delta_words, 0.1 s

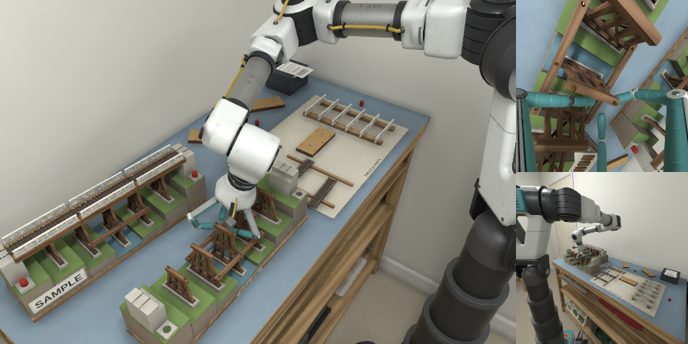R -91 750 661, -30 93 19, -75 -35 56, 26, tips 0 -19 167, 17 9 168, -17 9 168. Base. Camera 817, 0 66 75, 100 0 0

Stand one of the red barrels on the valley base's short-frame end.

R up 30 away 1 open 1t500500500i500500500m499500500 B500500500
